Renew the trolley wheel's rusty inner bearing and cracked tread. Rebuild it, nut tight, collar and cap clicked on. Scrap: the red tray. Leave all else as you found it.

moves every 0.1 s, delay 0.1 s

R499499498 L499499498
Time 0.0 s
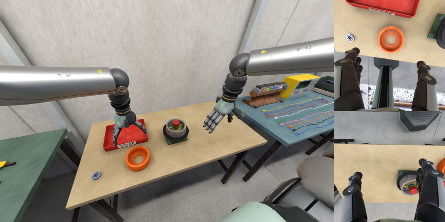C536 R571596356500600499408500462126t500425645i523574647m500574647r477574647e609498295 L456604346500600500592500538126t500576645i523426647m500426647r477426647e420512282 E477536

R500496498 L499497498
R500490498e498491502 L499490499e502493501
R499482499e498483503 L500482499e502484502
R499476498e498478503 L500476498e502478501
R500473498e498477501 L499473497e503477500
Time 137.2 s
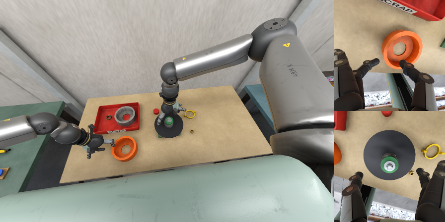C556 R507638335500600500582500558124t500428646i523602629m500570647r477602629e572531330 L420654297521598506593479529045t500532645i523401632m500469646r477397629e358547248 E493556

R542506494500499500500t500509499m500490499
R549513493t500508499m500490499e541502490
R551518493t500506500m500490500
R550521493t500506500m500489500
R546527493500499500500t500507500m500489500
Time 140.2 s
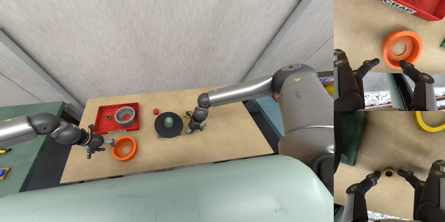C556 R547677330500600500581500558038t500471645i523598633m500527647r477601631e603556319 L420654297520598506593479529045t500532645i523401632m500469646r477397629e358547248 E493556

hold
Rt500504500m500496500r500502498
Rt500507500m500493500
Rt500510500m500490500
Rt500505500m500495500r500502498
Rt500505500m500494500
Rt500503499m500494498
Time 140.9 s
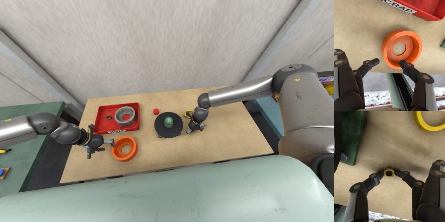C556 R547677329500600500581500558023t500479645i523598633m500519647r477600631e603556319 L420654297520598506593479529045t500532645i523401632m500469646r477397629e358547248 E493556

Rt500511496i500502498m500483493r500499500
Rt500518492i500499501m500473486r500497503
R500496499t500521491i500496503m500470485r500495504
R500490499i500495504r500495504
R498480499500498500500i500495504r500494504
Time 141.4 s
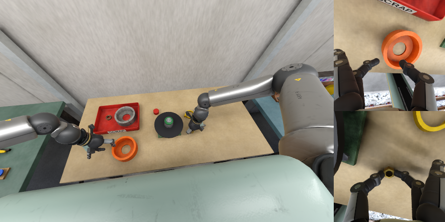C556 R547676329500600500581500558018t500481644i523595636m500516646r477595635e603556319 L420654297520598506593479529045t500532645i523401632m500469646r477397629e358547248 E493556

R493467500500496500500i500495503r500495504
R483459502500492500500r500496503
R472457503500486500500i500497502r500496503e480473512
R464460504500481499500i500495503r500498501
R459463505500478499500
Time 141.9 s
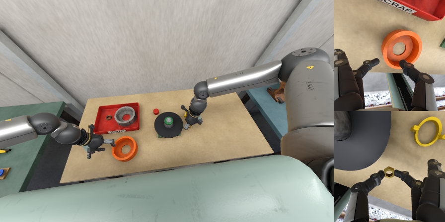C556 R538657331500600501571500571018t500481644i523589640m500516646r477589640e600545322 L420654297520598506593479529045t500532645i523401632m500469646r477397629e358547248 E493556

R456465505499477500500
R455466506499477500500
R457470505500478500500i500498501
R460476505500479500500
R468485504500483500500
